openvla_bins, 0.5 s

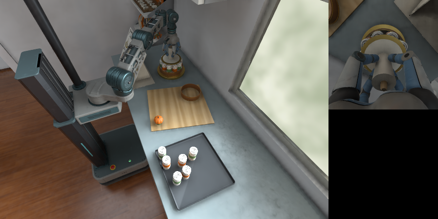R 54 -428 1237, 2 62 78, -29 -75 60, 40, tips 0 -29 158, 30 0 158, 0 31 158, -29 0 158. Base. Camera 1683, -2 -63 -78

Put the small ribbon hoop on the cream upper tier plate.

128 128 128 128 128 128 85 128 122 128 133 128 128 128 132 128 122 128 128 128 128 128
